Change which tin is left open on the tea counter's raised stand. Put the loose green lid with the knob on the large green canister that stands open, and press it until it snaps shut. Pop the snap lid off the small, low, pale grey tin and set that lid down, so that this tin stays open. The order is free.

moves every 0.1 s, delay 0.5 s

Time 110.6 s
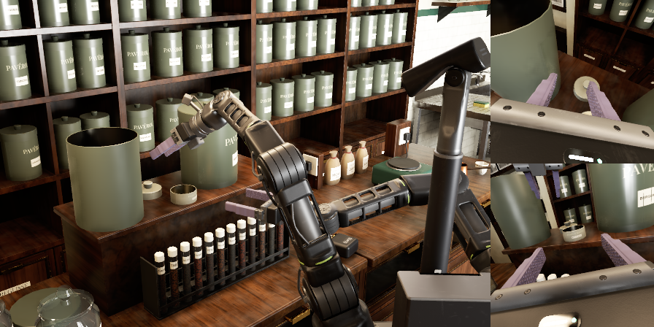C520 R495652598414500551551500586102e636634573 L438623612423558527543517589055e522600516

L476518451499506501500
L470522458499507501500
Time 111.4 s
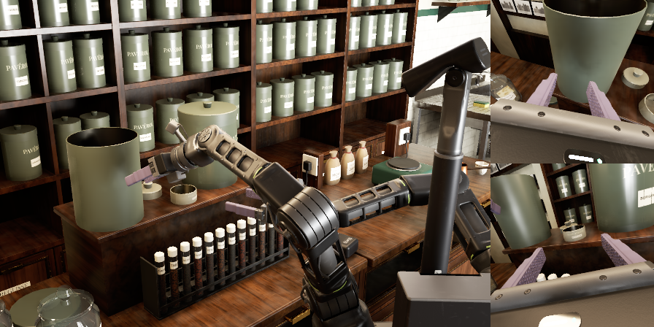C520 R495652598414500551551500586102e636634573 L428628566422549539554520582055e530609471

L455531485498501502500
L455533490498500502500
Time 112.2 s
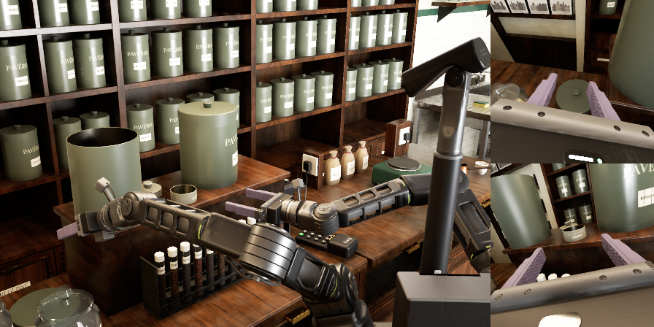C520 R495652598414500551551500586102e636634573 L389656547425547546562526574055e510623466

L479545520499493497500
L486543518502492497500
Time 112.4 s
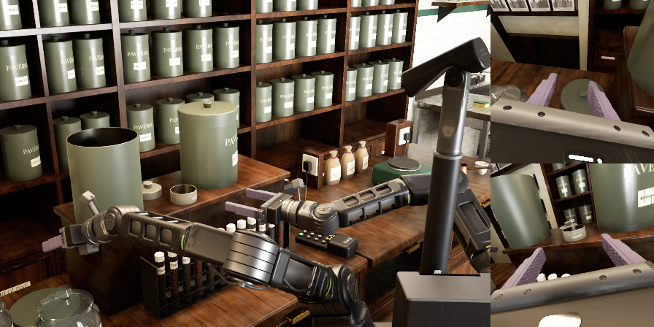C520 R495652598414500551551500586102e636634573 L379665547424548545561529574055e502628470

L492537516504493497500
L497527511504494498500
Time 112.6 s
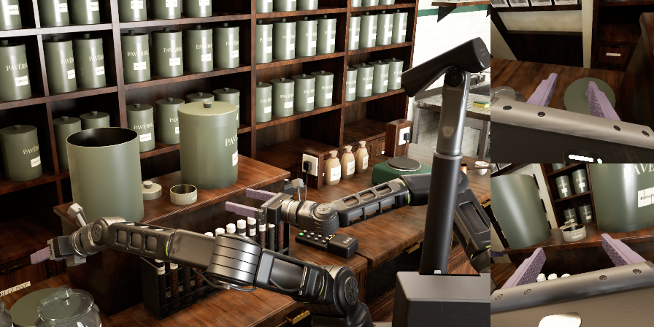C520 R495652598414500551551500586102e636634573 L370674549424549542560531574055e494632476

L499517507503496499500
L501507503502498499500
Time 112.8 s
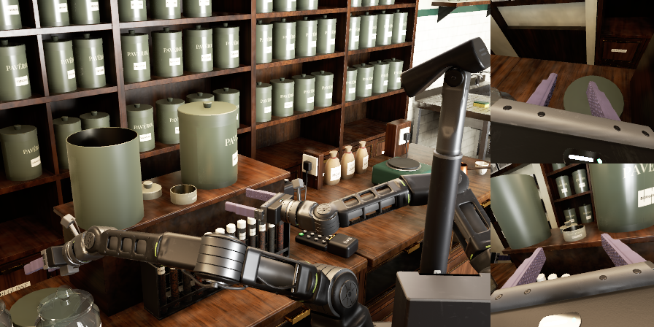C520 R495652598414500551551500586102e636634573 L364685553423551539559532574055e488636483

hold
L501498499
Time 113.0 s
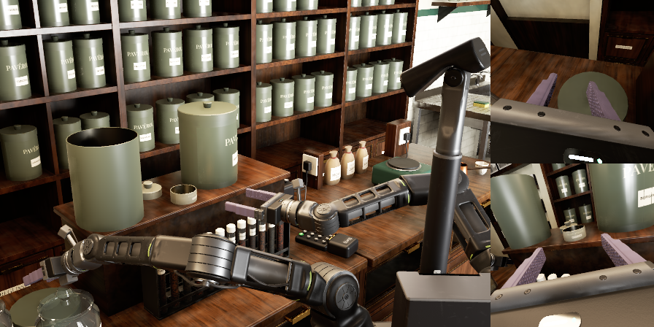C520 R495652598414500551551500586102e636634573 L360696558423553535555530578055e483640490

hold
L500497499500500501497
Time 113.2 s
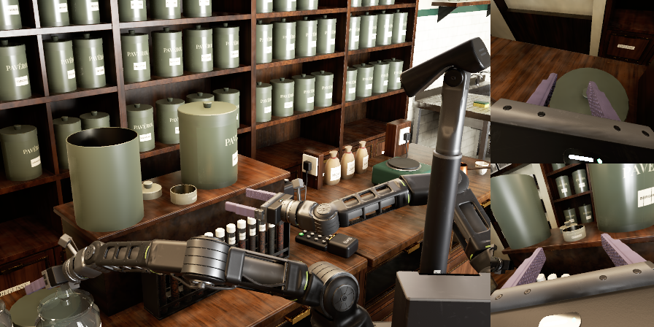C520 R495652598414500551551500586102e636634573 L359703561422553533553526581055e481643493

L495490497500499502500
L490483495500498504500
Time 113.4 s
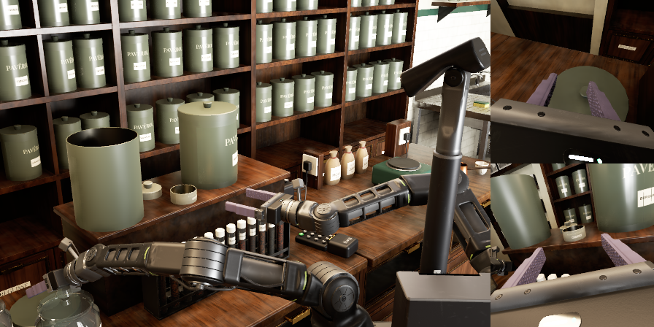C520 R495652598414500551551500586102e636634573 L359705562422554533552525582055e480644494

L487477493500497505500
L485474491499497506500
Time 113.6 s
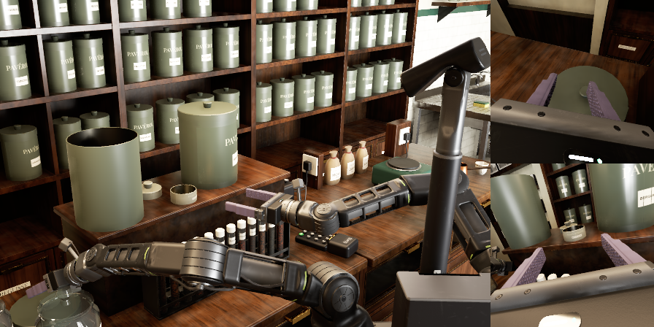C520 R495652598414500551551500586102e636634573 L359705562422554533551524582055e480644494

L486472490499497507500
L489471490499497507500
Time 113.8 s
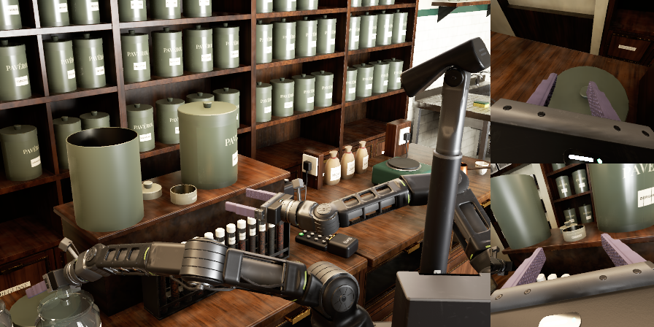C520 R495652598414500551551500586102e636634573 L359705562422553533551525582055e480644494

L495472493498499507500
L501477497498502507500
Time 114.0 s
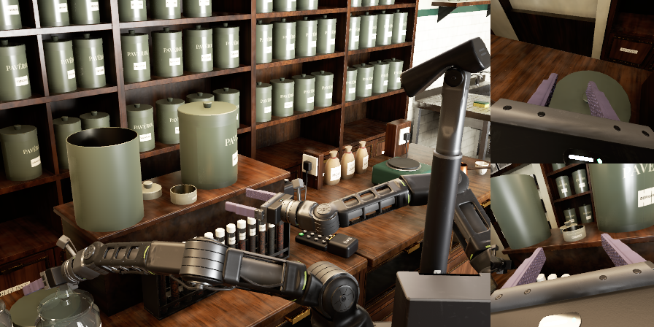C520 R495652598414500551551500586102e636634573 L356701561420551532550526583052e480644495

L505497501497502504500
L507518502497501501500
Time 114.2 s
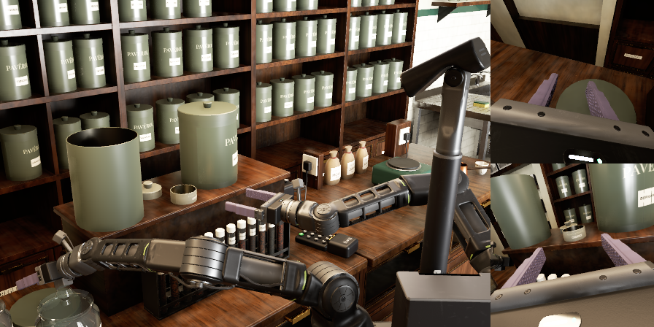C520 R495652598414500551551500586102e636634573 L353696559417548529546529584052e480644496

L507529503497500499500
L506530501497498498500e494513502
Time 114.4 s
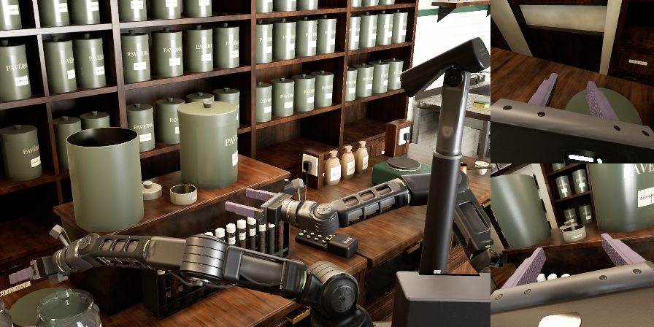C520 R495652598414500551551500586102e636634573 L350690557414544527543532585052e480643496

L506530501497498498500e494513504
L505529500497497499500e494515503
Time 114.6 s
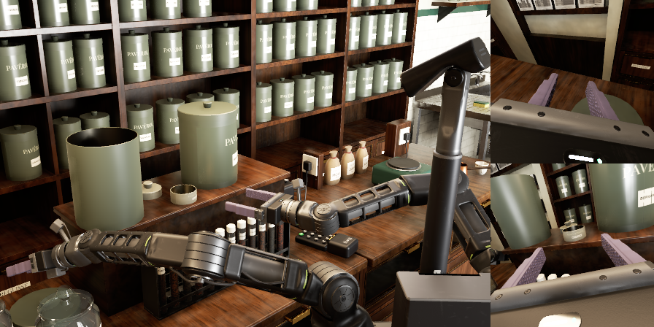C520 R495652598414500551551500586102e636634573 L350685556413540528542535583052e481641495

L504526499498496501500
L503520500500495501500
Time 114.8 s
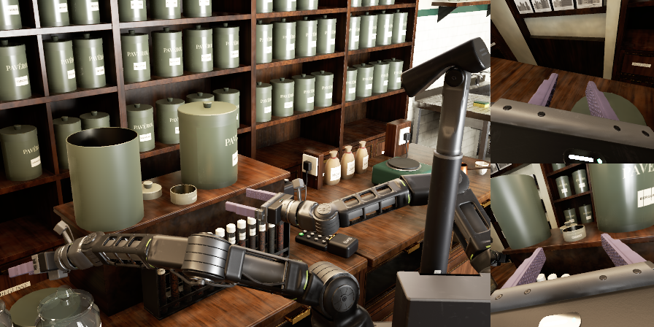C520 R495652598414500551551500586102e636634573 L351688557412540527543538582052e481642494

L504513508506497498500
L506508518512501495500
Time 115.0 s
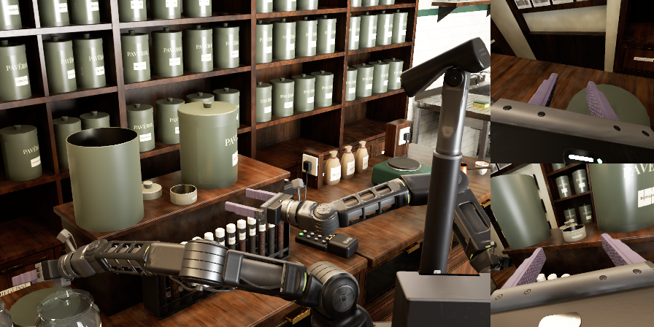C520 R495652598414500551551500586102e636634573 L352696558413542525542539582052e480645494

L508511522514503492500
L508514523515504492500
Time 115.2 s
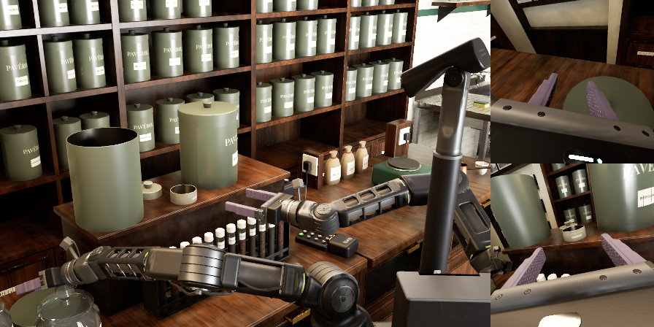C520 R495652598414500551551500586102e636634573 L353702558413543522541541582052e478648495

L505515518514503493500
L503514510513503494500
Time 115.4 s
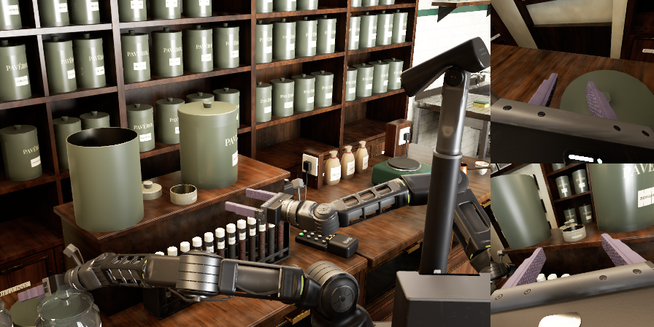C520 R495652598414500551551500586102e636634573 L353707558412543519538541583052e477652495

L501511505511502495500
L501508502509502497500
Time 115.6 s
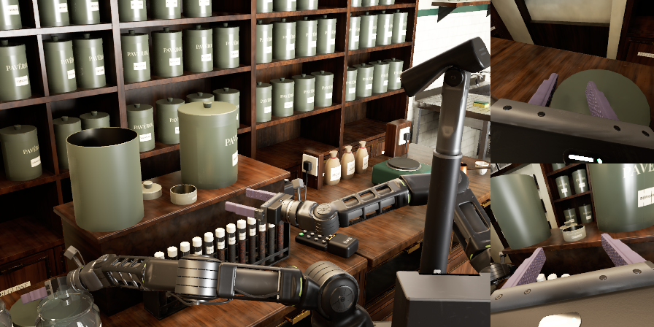C520 R495652598414500551551500586102e636634573 L354710562413544523539532586052e477654495

L501503501505501499500
hold
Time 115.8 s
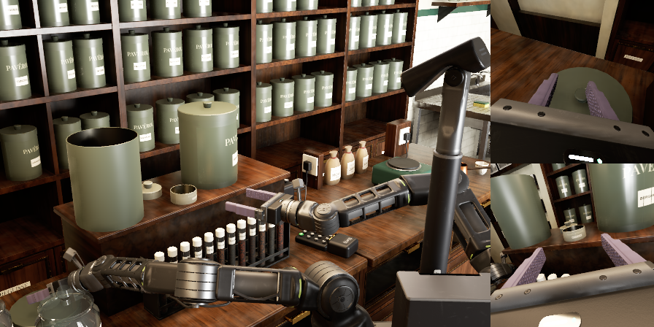C520 R495652598414500551551500586102e636634573 L356713567417547531543520588052e476657495

hold
L502499499500500500460
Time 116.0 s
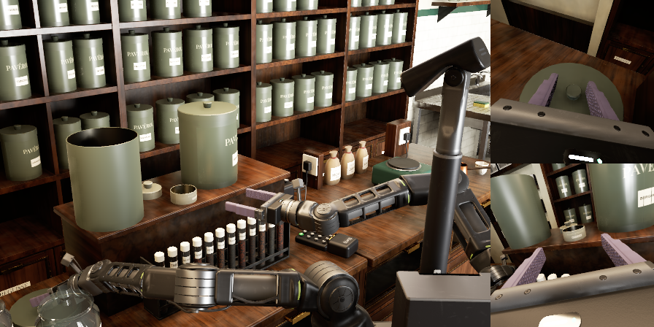C520 R495652598414500551551500586102e636634573 L356717570420547537546509588052e475660495

L502499499500500500460
L501499499500500500460
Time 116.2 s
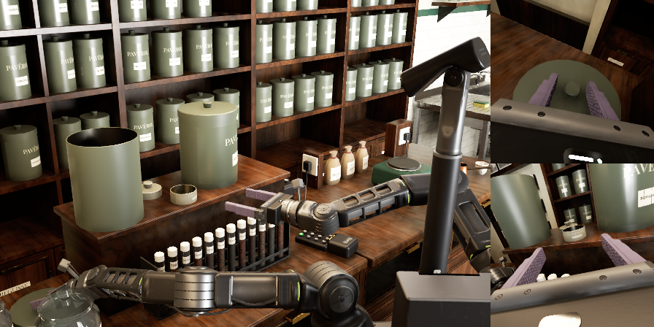C520 R495652598414500551551500586102e636634573 L356719571422547541547501588052e475662495

hold
L501499500500500500460
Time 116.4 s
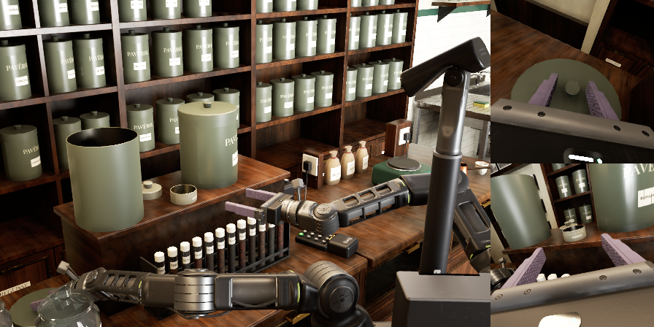C520 R495652598414500551551500586102e636634573 L356719571422546542547500588052e475662494

L502499500500500500460
hold
hold
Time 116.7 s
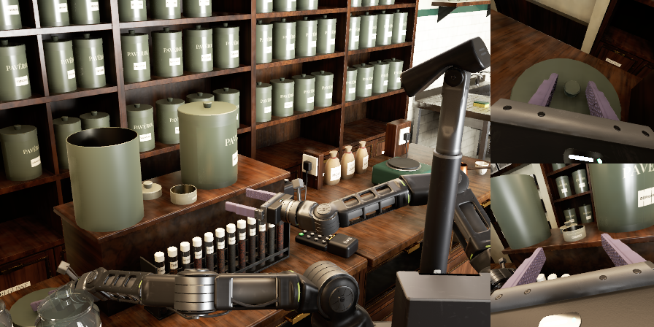C520 R495652598414500551551500586102e636634573 L356719571422547542547500588052e475662494

hold
hold
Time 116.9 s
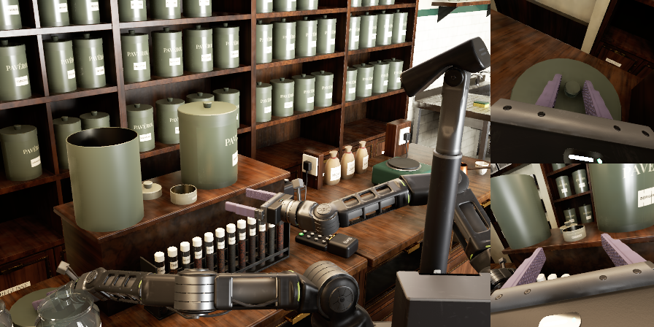C520 R495652598414500551551500586102e636634573 L356719571422547542547500588035e475662495

hold
hold
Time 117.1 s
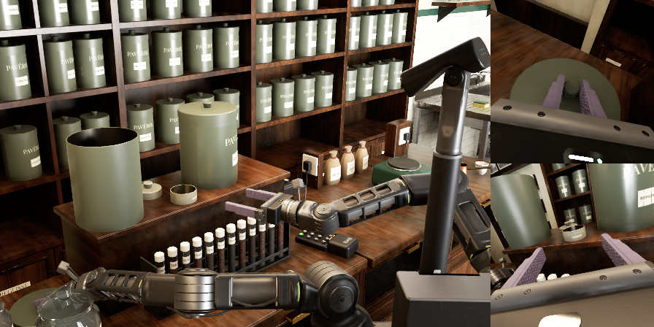C520 R495652598414500551551500586102e636634573 L356719571422547542547500588028e475662495

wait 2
L500489498500499500500
L498478496500497500500
L497466490499496500500e504474505
L496456484499495500500
L498448479500495500500
L500445477501496500500
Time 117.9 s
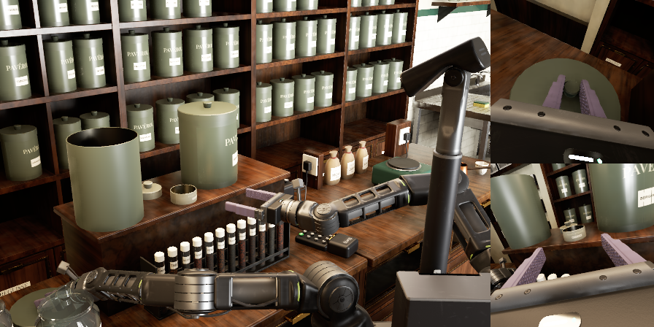C520 R495652598414500551551500586102e636634573 L356719571422547542547500588028e475662495

L501443481501497500500
L501441485500496501500
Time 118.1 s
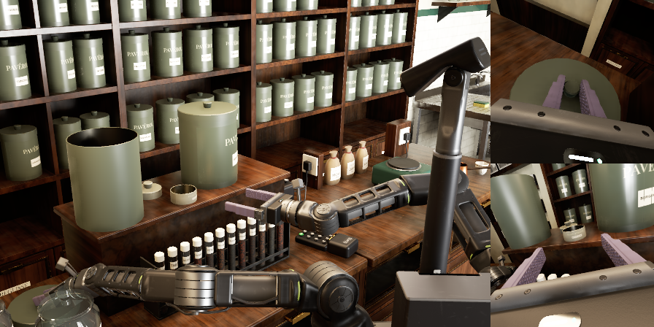C520 R495652598414500551551500586102e636634573 L355715570421547540545500589028e475659495

L502440489500496501500
L503440492500496500500e508482505
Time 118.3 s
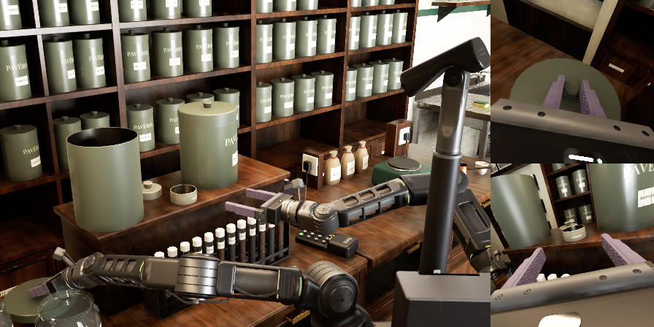C520 R495652598414500551551500586102e636634573 L354705567420547537542500591028e477652496

L505440492500496500500e508482507
L508441490500496500500e509483506
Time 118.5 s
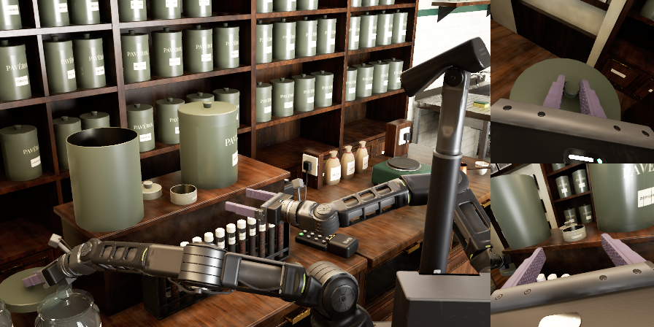C520 R495652598414500551551500586102e636634573 L354694562419547535539500592028e480645494

L510442487500496500500e509484505
L512442485500497500500e509485505
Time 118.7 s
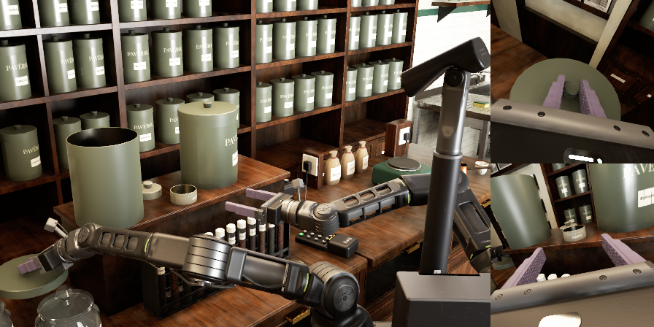C520 R495652598414500551551500586102e636634573 L354681559418547532536500593028e482640493

L514443483500497500500e510485505
L515445482500496500500e510485506
